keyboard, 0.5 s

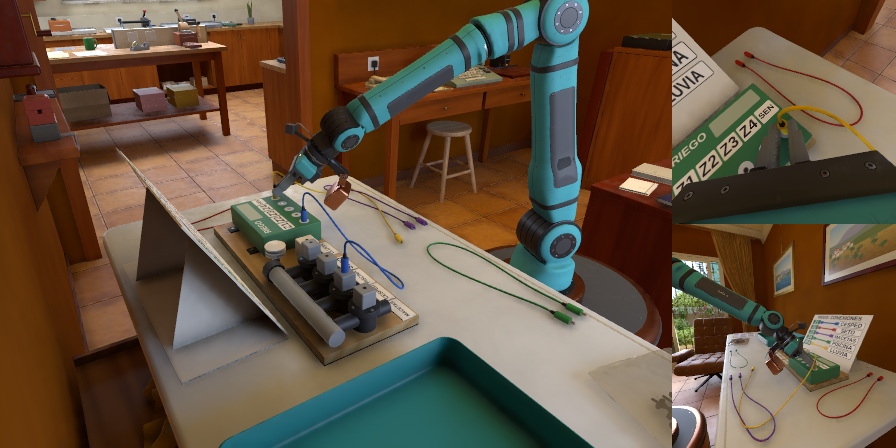R -148 464 1099, -71 70 4, 6 0 100, 12. Camera 558, 0 46 89, 100 1 0

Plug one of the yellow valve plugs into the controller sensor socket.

> r1 z10
